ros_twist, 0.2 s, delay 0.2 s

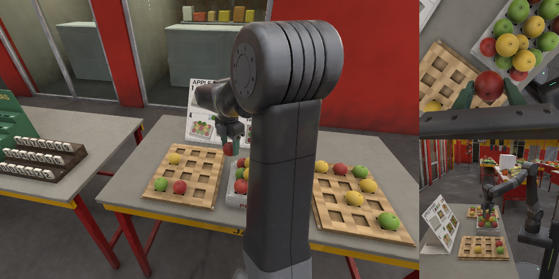R 422 311 168, 5 -8 -100, -38 -92 6, 55. Base. Camera -97 51 626, 67 45 -59, 56 -83 0

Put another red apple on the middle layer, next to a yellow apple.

twist: {linear: {x: 0.101, y: -0.197, z: -0.001}, angular: {x: 0.11, y: 0.07, z: 0.00}}
gripper: {position: 0.052}
cmd_vel: {linear: {x: 0.000, y: 0.000}, angular: {z: 0.00}}
